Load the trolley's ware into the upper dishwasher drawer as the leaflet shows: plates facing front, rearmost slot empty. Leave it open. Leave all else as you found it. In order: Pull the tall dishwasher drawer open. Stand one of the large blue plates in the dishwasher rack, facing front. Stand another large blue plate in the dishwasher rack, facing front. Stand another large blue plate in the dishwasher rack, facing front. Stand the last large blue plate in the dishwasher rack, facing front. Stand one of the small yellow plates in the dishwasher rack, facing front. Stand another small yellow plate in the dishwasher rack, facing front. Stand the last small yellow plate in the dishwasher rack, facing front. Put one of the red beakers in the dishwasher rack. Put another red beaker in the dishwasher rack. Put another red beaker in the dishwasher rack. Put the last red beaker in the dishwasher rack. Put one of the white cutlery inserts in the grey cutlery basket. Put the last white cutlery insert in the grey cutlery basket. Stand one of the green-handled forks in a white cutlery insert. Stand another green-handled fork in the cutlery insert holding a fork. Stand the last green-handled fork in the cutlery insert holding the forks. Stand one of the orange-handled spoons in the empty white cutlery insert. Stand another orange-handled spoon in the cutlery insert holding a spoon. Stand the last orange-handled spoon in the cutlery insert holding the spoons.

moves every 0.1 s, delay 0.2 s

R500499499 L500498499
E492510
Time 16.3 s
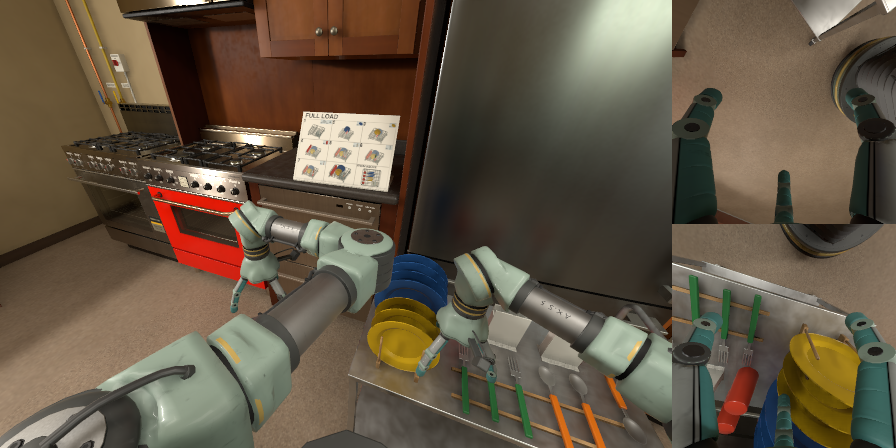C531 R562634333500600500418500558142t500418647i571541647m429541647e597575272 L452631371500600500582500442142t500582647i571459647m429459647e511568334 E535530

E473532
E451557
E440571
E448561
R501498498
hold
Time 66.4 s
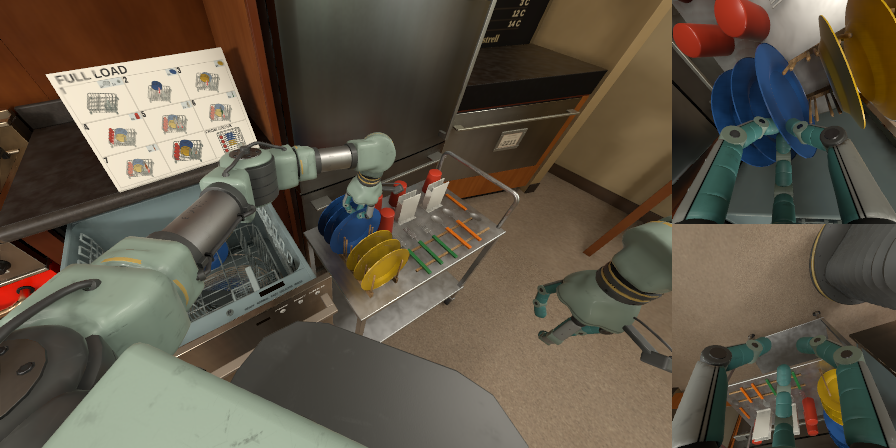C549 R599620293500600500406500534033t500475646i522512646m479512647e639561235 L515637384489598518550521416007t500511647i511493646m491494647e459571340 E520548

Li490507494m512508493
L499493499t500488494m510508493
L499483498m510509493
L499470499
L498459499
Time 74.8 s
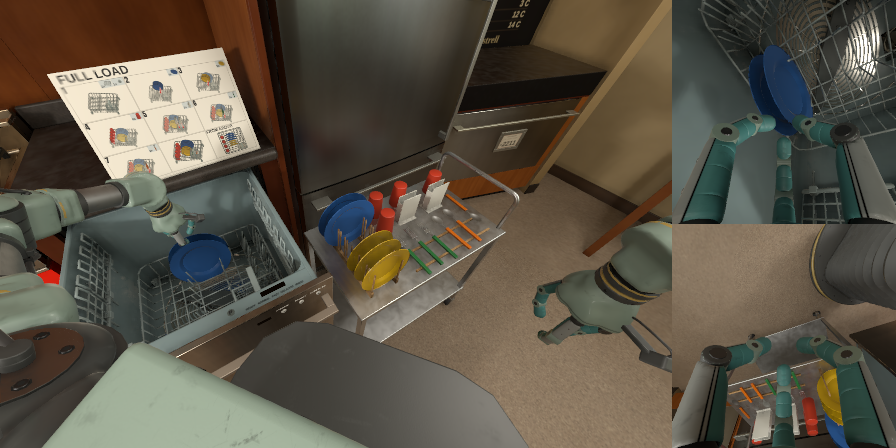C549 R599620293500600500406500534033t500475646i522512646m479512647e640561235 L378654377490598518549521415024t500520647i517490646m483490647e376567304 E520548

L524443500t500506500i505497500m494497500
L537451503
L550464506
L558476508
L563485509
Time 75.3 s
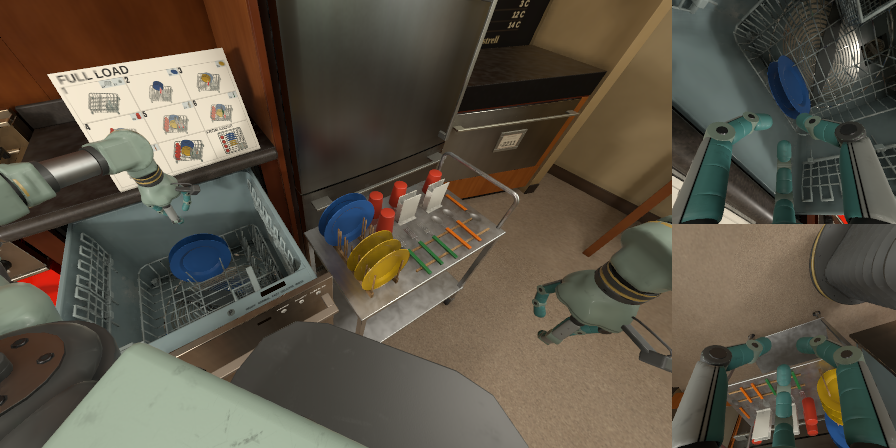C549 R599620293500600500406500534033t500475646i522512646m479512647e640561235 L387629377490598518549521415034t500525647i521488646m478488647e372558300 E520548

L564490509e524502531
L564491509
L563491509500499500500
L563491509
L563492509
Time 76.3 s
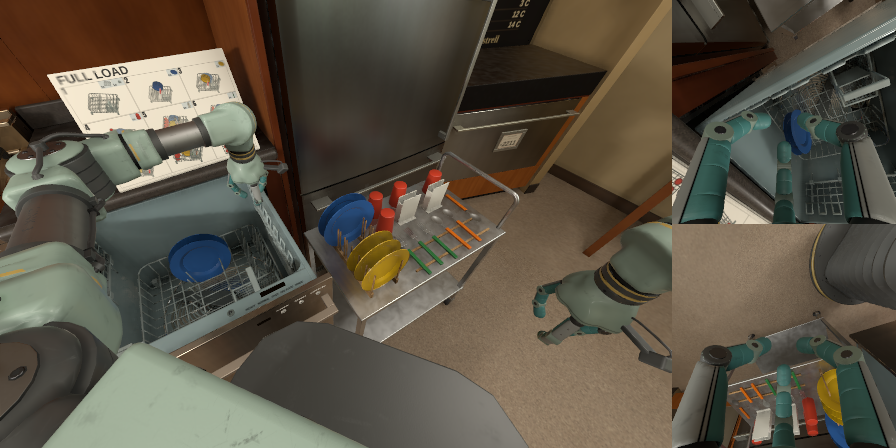C549 R599620293500600500406500534033t500475646i522512646m479512647e640561235 L443621386490598518549521416036t500526647i522487646m477487647e396560326 E520548

L564498507
L564500506
L564501506
L564502505
L563501505
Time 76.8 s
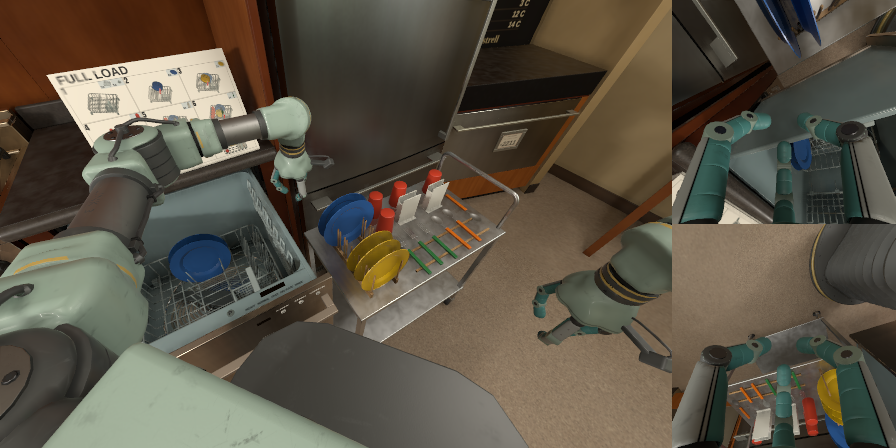C549 R599620293500600500406500534033t500475646i522512646m479512647e640561235 L472620390489598518549520416036t500526647i522487646m477487647e418560337 E520548

L563501505
L562501505
L554501504
L543501503
L525500502
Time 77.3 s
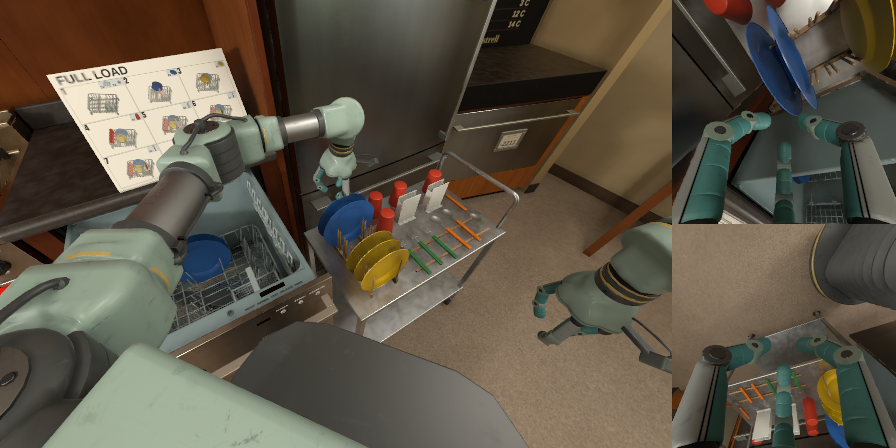C549 R599620293500600500406500534033t500475646i522512646m479512647e639561235 L500622393489598517549520416036t500526647i522487646m477487647e445560342 E520548

L512500501
hold
hold
hold
hold
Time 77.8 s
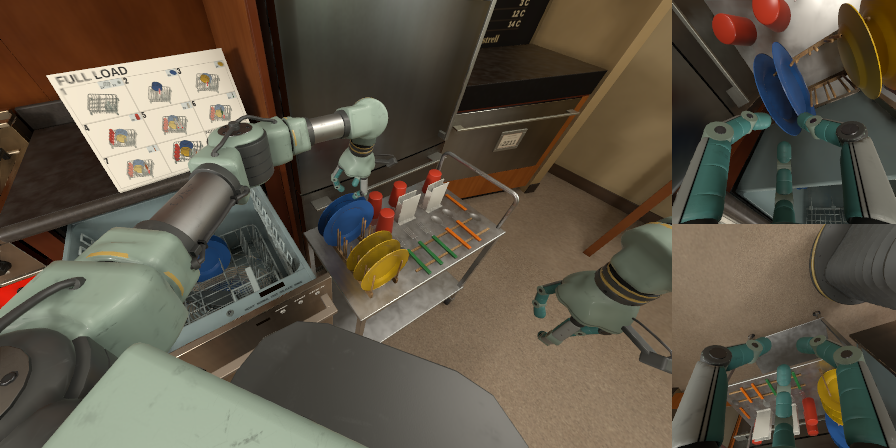C549 R599620293500600500406500534033t500475646i522512646m479512647e639561235 L510622394489598518549521416036t500526647i522487646m477487647e458561342 E520548

L498511498
L498523498t500495500i497502500m504502500
L498532498t500494500i496502500
L499530499t500494500m504502500
L499525499i496502500m504502500
L499520498t500496498i496502498m505503498
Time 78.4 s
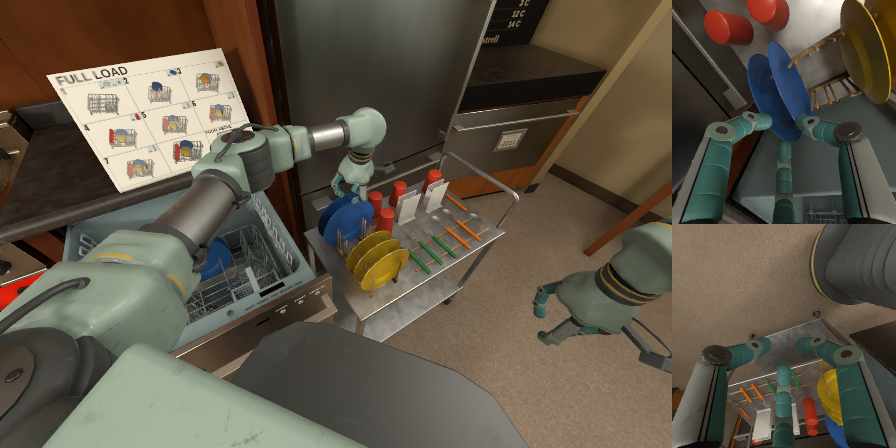C549 R599620293500600500406500534033t500475646i522512646m479512647e639561235 L509629394489598518549521416030t500522647i520488646m480488647e458565341 E520548

L499512497t500496500i498501500m503502500
L500506496t500495500i497502500m504502500
Li498501501
Li497502500m503502500
L499498498t500498499m502501499
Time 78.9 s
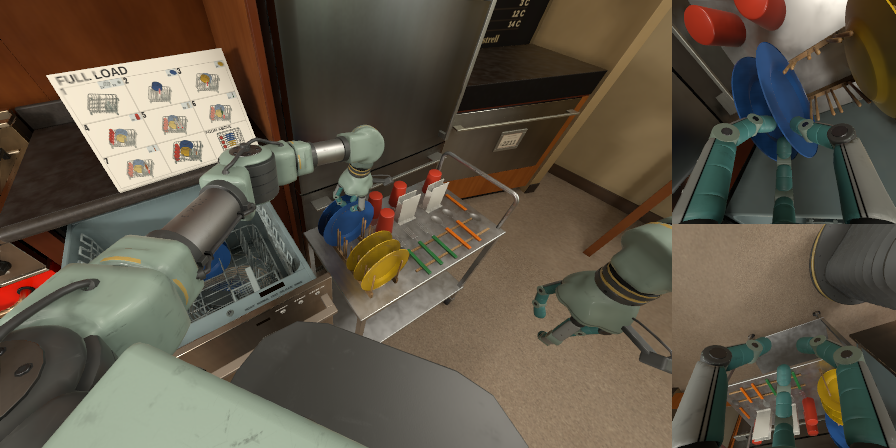C549 R599620293500600500406500534033t500475646i522512646m479512647e639561235 L510638393490598518549521416019t500516647i516491646m485491646e459570340 E520548

Lt500494498i494504497m507504497
Lt500496500i497502500m504502500
Lt500497501
Lt500500499m500501500
Lt500495496i494504496m506505495
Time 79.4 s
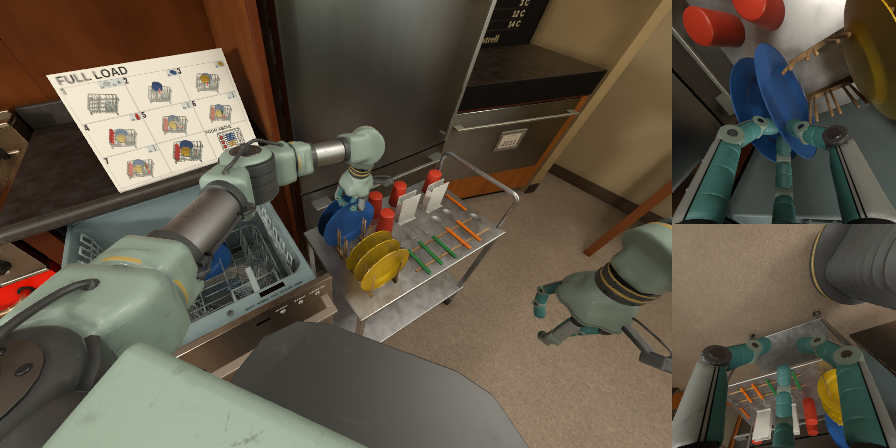C549 R599620293500600500406500534033t500475646i522512646m479512647e639561235 L510638393490598518549521416008t500511646i511494645m490494645e459570340 E520548

Lt500490493i488508491m512508491
L499494499t500489494i488508491m512508491
L499483499t500489495i491507495m509507494
L499470499t500489495i493506496
L499458499m508508495
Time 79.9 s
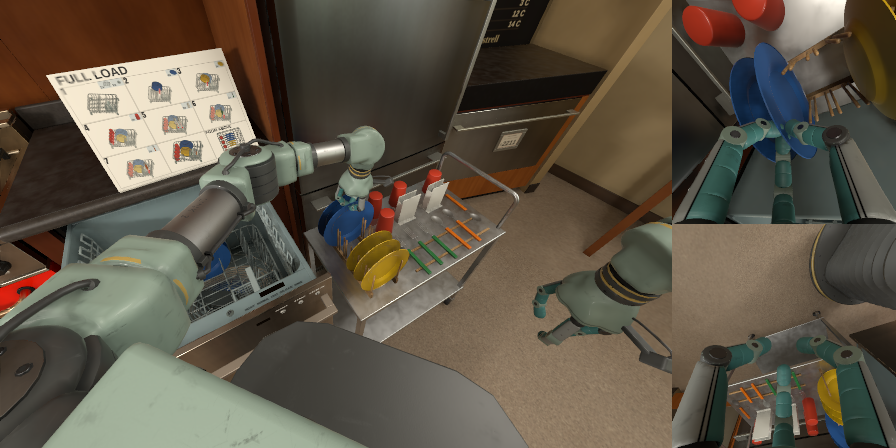C549 R599620293500600500406500534033t500475646i522512646m479512647e639561235 L510638393489598518549521416002t500510645i507495643m494495643e459570340 E520548

L499449498t500489494i493507495
L499441499
L498442499
L498450499
L498466498i493508495m507509494
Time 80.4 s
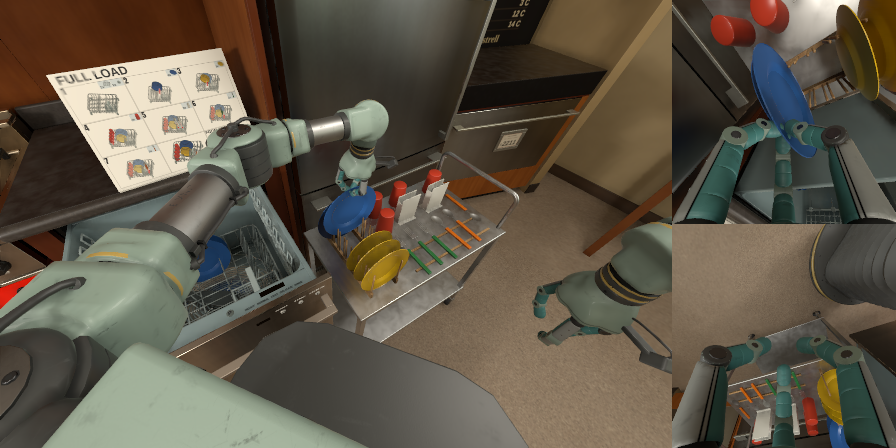C549 R599620293500600500406500534033t500475646i522512646m479512647e639561235 L510620393490598518549521416002t500510645i507495644m494495644e457560342 E520548

L499482499
hold
L499498499
hold
Lt500488493i494508495m506510494
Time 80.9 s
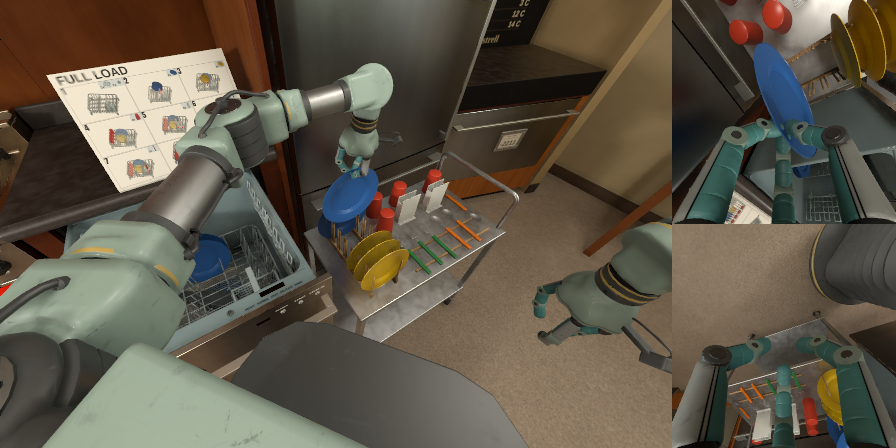C549 R599620293500600500406500534033t500475646i522512646m479512647e639561235 L510607393490598518549521416001t500510645i507495644m494495644e457552342 E520548

L492491496
L483479490
L472466485500500499500
L464457480499500499500
L456455478i495509495
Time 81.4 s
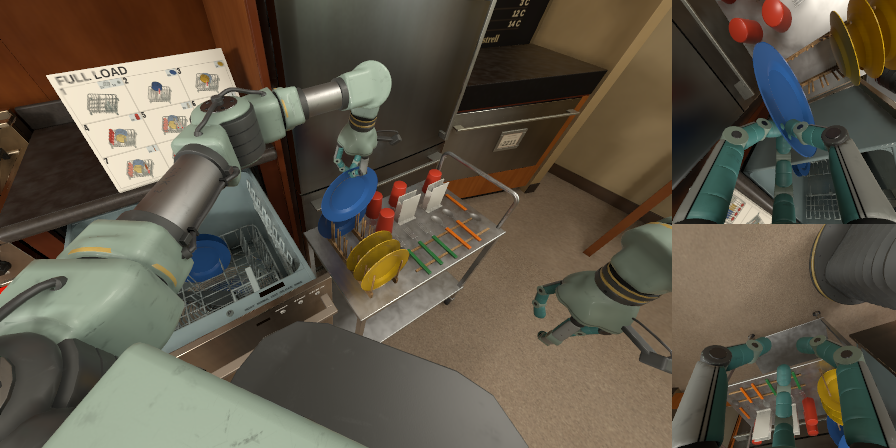C549 R599620293500600500406500534033t500475646i522512646m479512647e639561234 L508604392489598518549521416001t500510646i507495644m494496644e454550342 E520548

L451457478
L445465480
L441474483500500501500m505509495
L437483485
L435490487501500501500
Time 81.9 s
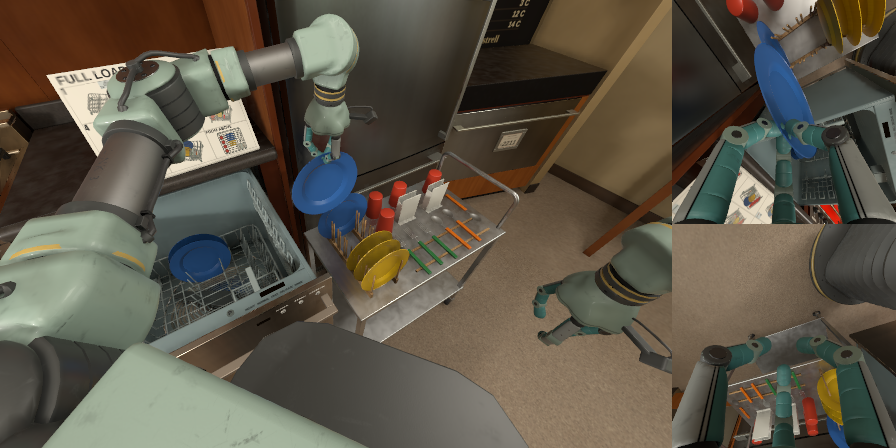C549 R599620293500600500406500534033t500475646i522512646m479512647e639561235 L489587383491598518549520415001t500510646i507496644m494496644e433538340 E520548

L433494488502500501500i496508496
L433496488502500502500
L434498489502500502500
L435501489m504510496e453516473
L435506490501500501500e455519471
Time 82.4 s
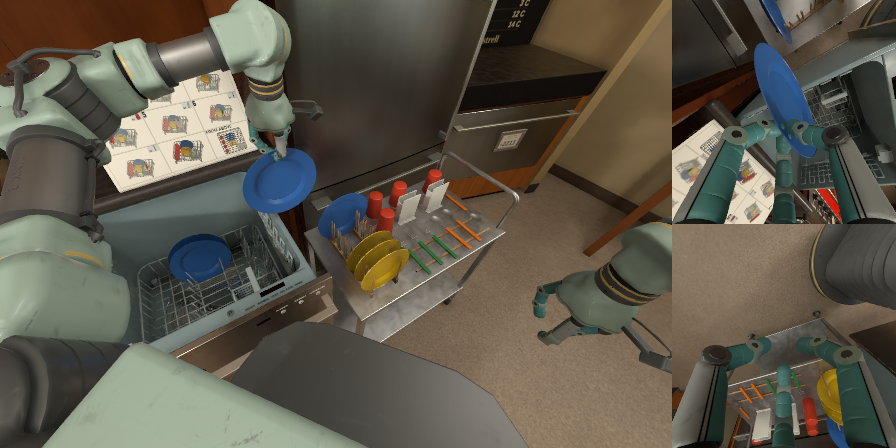C549 R599620293500600500406500534033t500475646i522512646m479512647e640561235 L461582378489597520549523416002t500510646i507496644m494496644e407536331 E520548

L435510490501500501500
L436515491
L438519491501500501500
L439524492i497508496
L441527492
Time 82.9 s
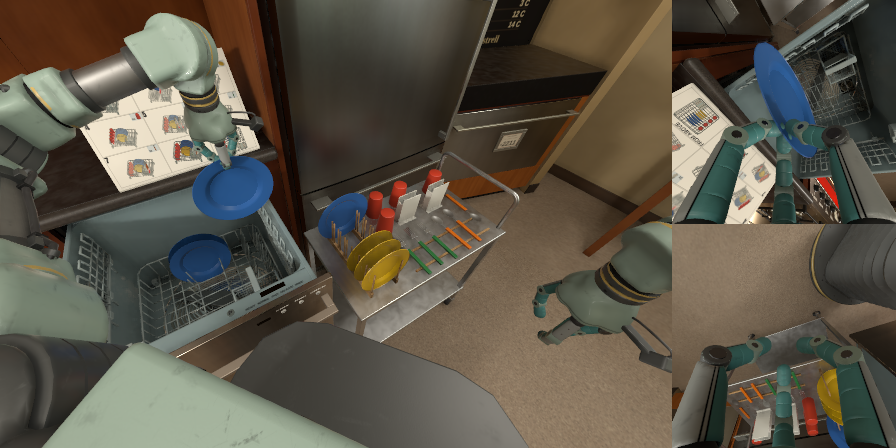C549 R599620293500600500406500534033t500475646i522512646m479512647e640561235 L432586374488597522548525416002t500511646i507496644m493496644e386544317 E520548

L442530493
L443530493
L444533493
L447536494t500487492i498508496m503510495
L454541494
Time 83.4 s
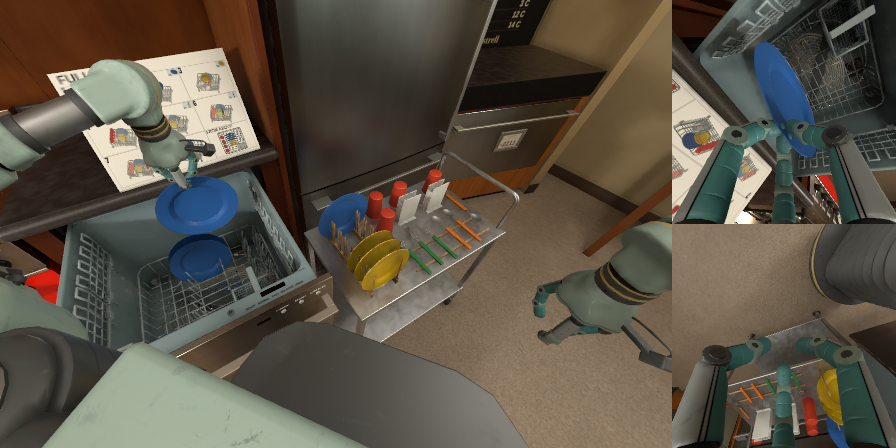C549 R599620293500600500406500534033t500475646i522512646m479512647e640561235 L405599371487597522548525416002t500511646i507496644m494496644e372551300 E520548

L462544495
L472547496
L482550497
L490551498
L496552498
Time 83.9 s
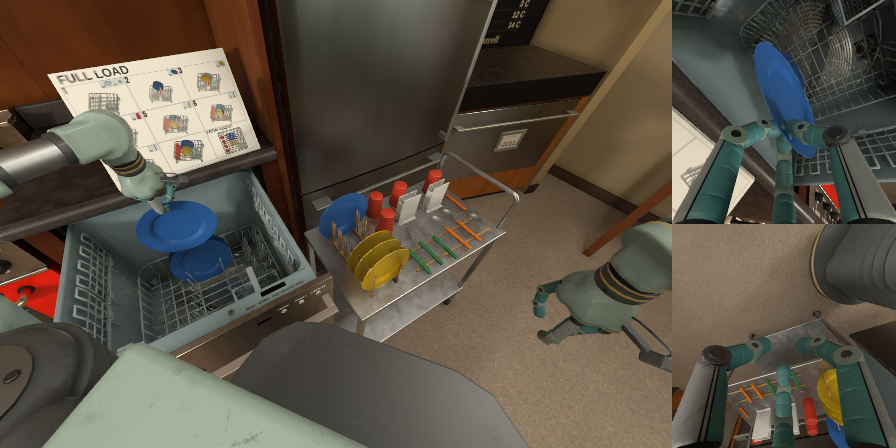C549 R599620293500600500406500534033t500475646i522512646m479512647e640561235 L385618369487597522548525416002t500511645i508496643m494496644e367553291 E520548

L500553498
L501553498
L501553499
L500552500499500499500
L500551501498500499500t500486492i498508497m503509496e517518525
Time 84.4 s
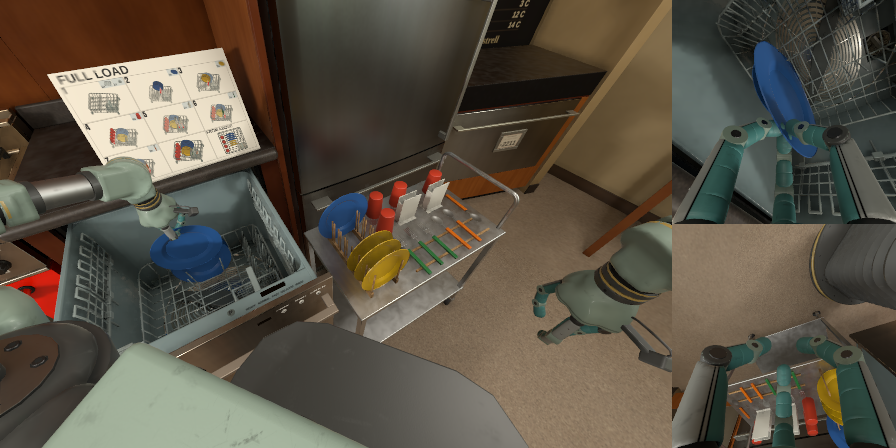C549 R599620293500600500406500534033t500475646i522512646m479512647e640561235 L382643369487597522548525416002t500511645i508496643m494496644e369557294 E520548

L498550502496500498500
L498542503496500497500
L498530502496500498500
L500519501
L501513499
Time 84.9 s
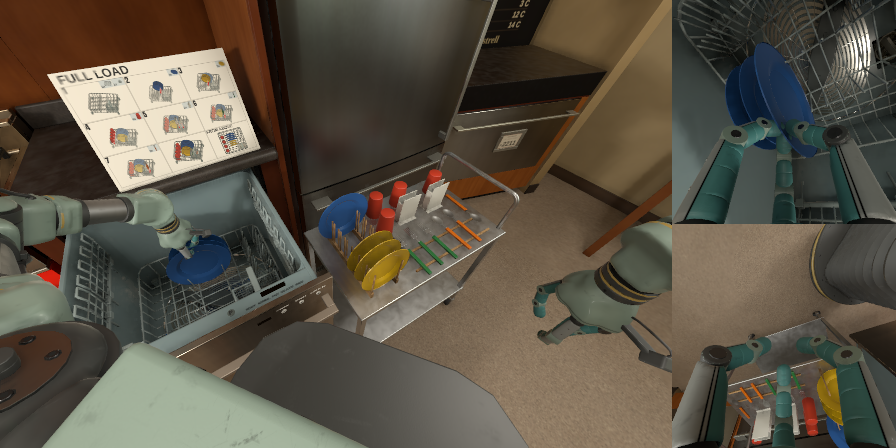C549 R599620293500600500406500534033t500475646i522512646m479512647e640561235 L382667370490598518549521415002t500511645i508496643m494496644e376566304 E520548

L501509499
hold
hold
hold
hold
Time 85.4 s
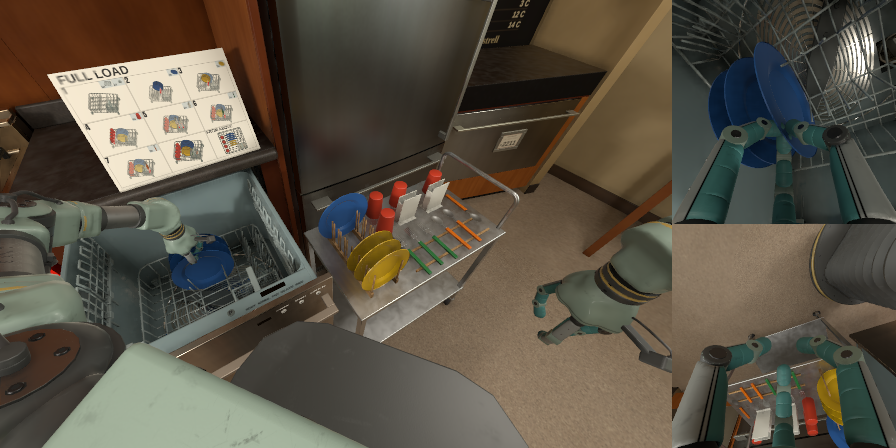C549 R599620293500600500406500534033t500475646i522512646m479512647e640561235 L381674370490598516549519415002t500511645i508496643m494496644e379570307 E520548

L500500499500500499500t500493496i499504499m501504498
Lt500501500i500501500m501500500
Lt500502500i501499500m499499500
Lt500503500i503499500m497499500
Lt500503500i504498500m496499500
Lt500505500i506497501m493497501
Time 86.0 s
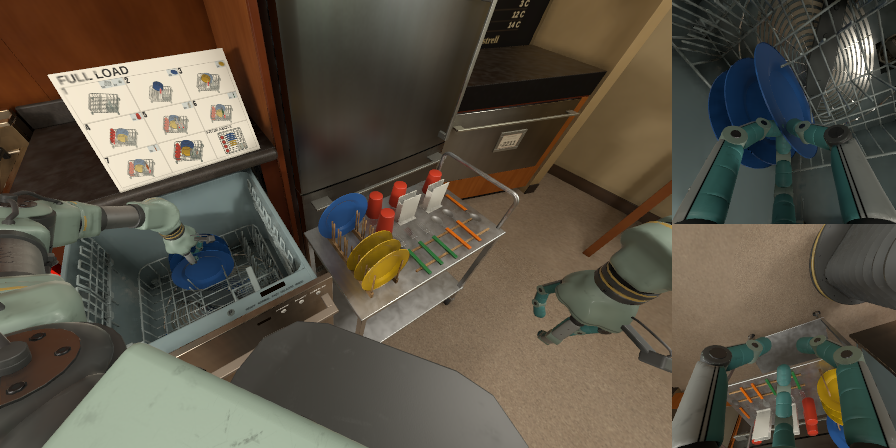C549 R599620293500600500406500534033t500475646i522512646m479512647e640561235 L381674370491598516549518415004t500513645i508495644m493495644e379570308 E520548

Lt500505501i506497502m493496502
Li505497502m494497502
L500489499t500502501m496498502
L500476499i502499501
L501459499i502499501
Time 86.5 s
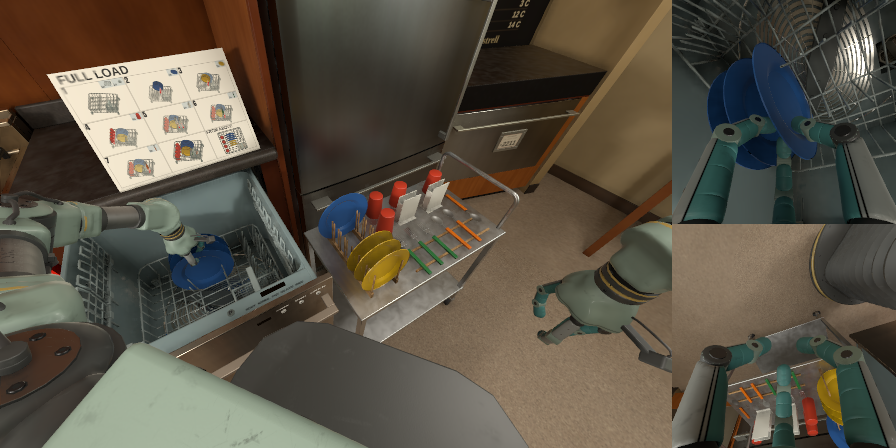C549 R599620293500600500406500534033t500475646i522512646m479512647e640561235 L381674370491598516549518415019t500519646i515492645m486492645e379570307 E520548

L502449497m499499500
L502440496
L502436495
L506434497
L512435499
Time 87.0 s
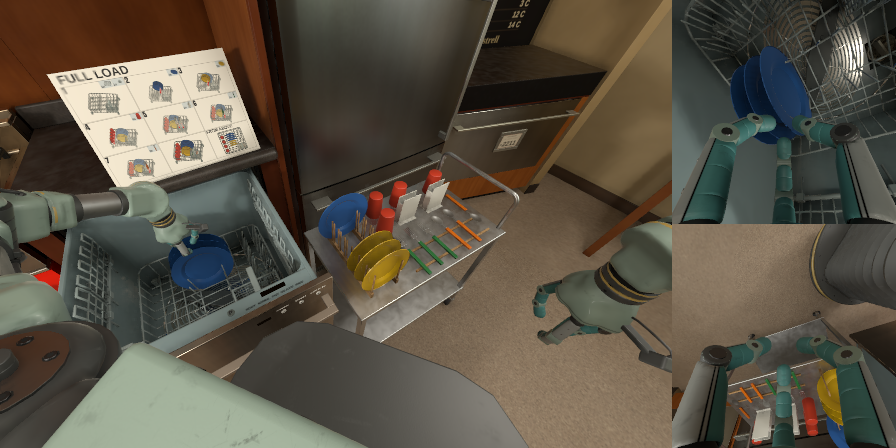C549 R599620293500600500406500534033t500475646i522512646m479512647e640561235 L382658370491598516549518415023t500519647i517490646m483490646e373562301 E520548

L524441503t500507500i505497500m495497500
L537450507
L550463512500500501500t500505500
L559476516e520498533
L563485518
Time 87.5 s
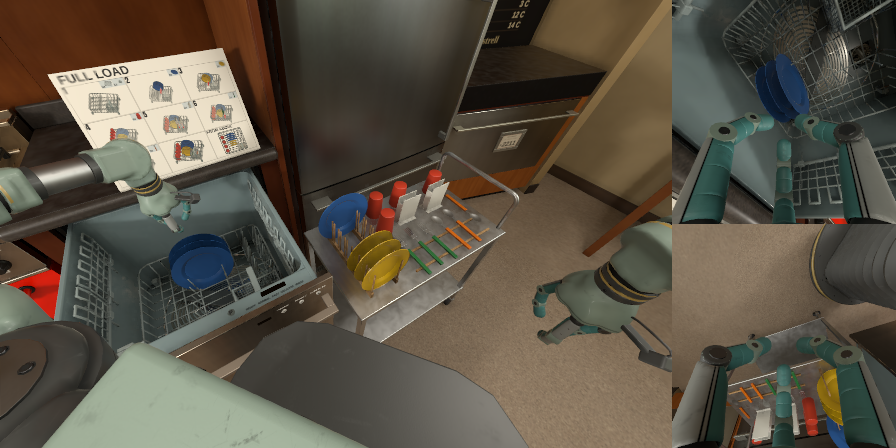C549 R599620293500600500406500534033t500475646i522512646m479512647e640561235 L389631371491598516549518415031t500524647i520488646m480488646e370556297 E520548

L564490518501499500500m499500500
L563491518
L563491518
L563491518
L564492518501500500500
